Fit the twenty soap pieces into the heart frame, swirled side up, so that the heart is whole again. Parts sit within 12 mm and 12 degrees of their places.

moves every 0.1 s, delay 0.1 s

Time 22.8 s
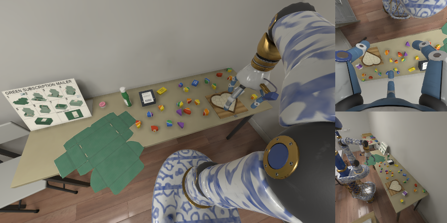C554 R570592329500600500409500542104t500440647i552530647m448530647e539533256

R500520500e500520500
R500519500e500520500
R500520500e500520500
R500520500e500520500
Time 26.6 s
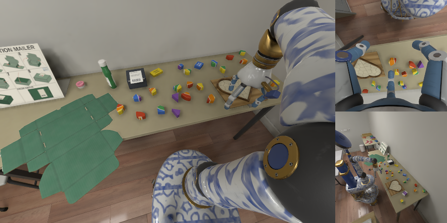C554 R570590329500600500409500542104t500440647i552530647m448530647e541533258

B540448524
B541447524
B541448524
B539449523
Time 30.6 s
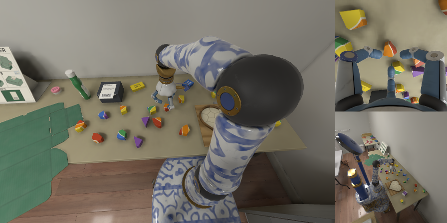C554 R503623352501600500438501421043t500470633i525515633m475515632e533534283

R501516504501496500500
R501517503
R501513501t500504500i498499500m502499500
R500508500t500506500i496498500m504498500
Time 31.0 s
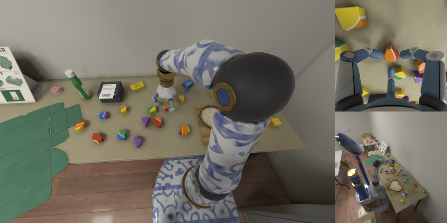C554 R503630353501600501441501419042t500471633i525515633m475514632e532535286

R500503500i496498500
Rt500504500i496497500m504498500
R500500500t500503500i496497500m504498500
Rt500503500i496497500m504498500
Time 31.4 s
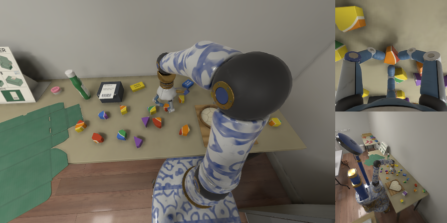C554 R503631353501600501441501419030t500477633i520511633m480512633e532535286

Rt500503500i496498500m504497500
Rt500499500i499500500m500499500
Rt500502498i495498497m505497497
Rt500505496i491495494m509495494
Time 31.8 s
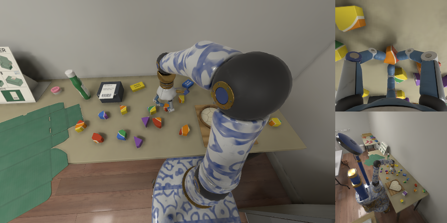C554 R503631353501600501441501419028t500478633i519510633m481510633e532535286

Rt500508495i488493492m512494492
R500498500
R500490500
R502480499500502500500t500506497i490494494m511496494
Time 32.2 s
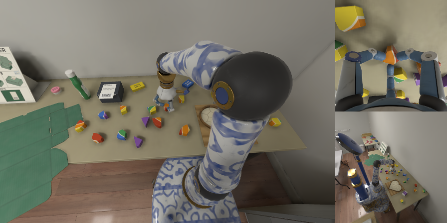C554 R503629353501600501441501419027t500478632i518511633m481509632e532535285

R510472498500512500500t500505497i492495495m509498495
R518470497500525500500
R525479496500536500500i490494494m510498495
R528489495500543500500t500506496i489493493m512497494
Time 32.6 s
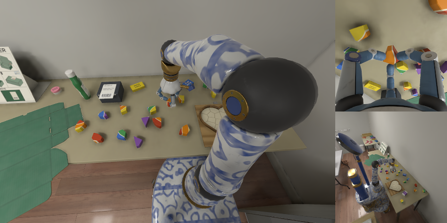C554 R510618352501600501417501445027t500479632i519511633m481509632e535533278

R529496495500546500500t500507496i488492492m513497493
R530500495499547500500
R530501495499546500500
R531500494500547500500
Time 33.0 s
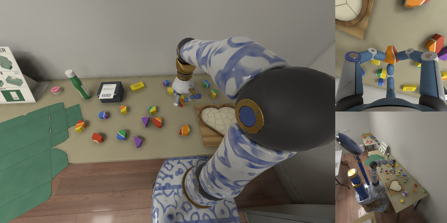C554 R523617349500600501401500513027t500479632i519511633m481509632e537533273

R530500494500547500500
R530500495499546500500
R530500495499546499500
R531500494500547499500
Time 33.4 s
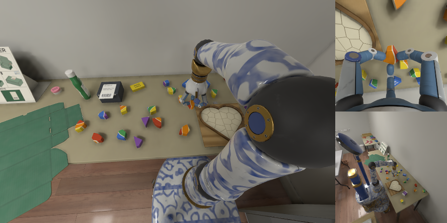C554 R538617346500600501441499581027t500479632i519511633m481509632e539532269

R530500494500546500500
R530500495499546500500
R530500495499546500500m513498493
R529501495500544500500
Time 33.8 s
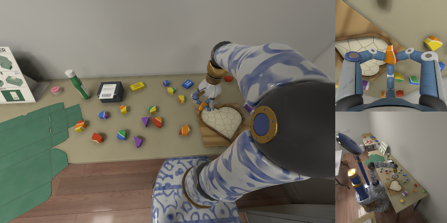C554 R550617344500600501499499600027t500479632i519511633m481509632e540532267

R528506495500536500500
R525512495500525499500
R516516497500513499500
R506515498500504500500
